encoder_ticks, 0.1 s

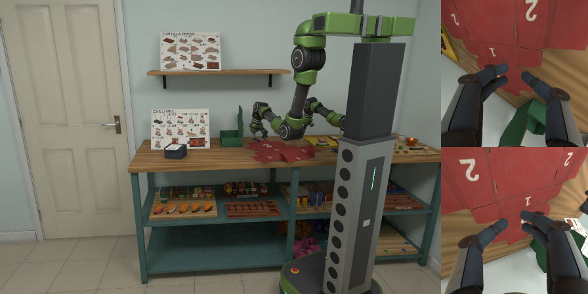R joints -1 7 101 -10 -92 -88, 568 -162 995, 25 50 -83, -12 87 48, 20, tips 0 -19 145, 12 17 146, -12 18 146. L joints -6 9 99 -11 -92 -86, 574 125 995, 22 -51 -83, 16 86 -48, 20, tips 0 19 146, 12 -18 146, -12 -18 146. Torso joints 772. Base. Camera -1032 1237 1542, 85 -43 -30, -45 -89 -1
2035,2130,3194,1930,998,1044,20,0,-19,145,12,17,146,-12,18,146,1984,2147,3171,1924,1002,1064,20,0,19,146,12,-18,146,-12,-18,146,772,0,0,2048

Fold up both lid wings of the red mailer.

2076,2245,3034,1991,1063,1015,20,0,-19,145,12,18,146,-12,19,147,2026,2264,3006,1988,1068,1036,20,0,19,146,12,-18,146,-12,-18,146,772,0,0,2048
